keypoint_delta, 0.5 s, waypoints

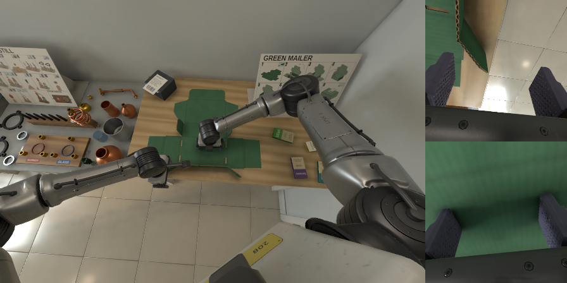R -13 722 255, 0 100 0, 100 0 -3, 94. L -191 633 107, 0 100 -2, -3 -2 -100, 90. Base. Head -31 69. Camera 1517, 0 93 36, 100 0 0

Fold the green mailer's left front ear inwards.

R500507499500500500500500500 L472549558501500502501499502 B500500500
